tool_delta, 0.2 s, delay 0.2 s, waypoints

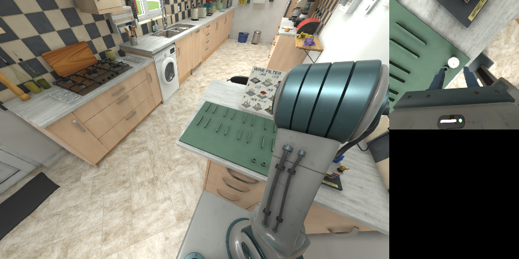R 410 556 284, 0 100 0, 29 0 -96, 46. Base. Camera 668, 0 76 65, 100 0 0

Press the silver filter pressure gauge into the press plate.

R505500523 B500500501
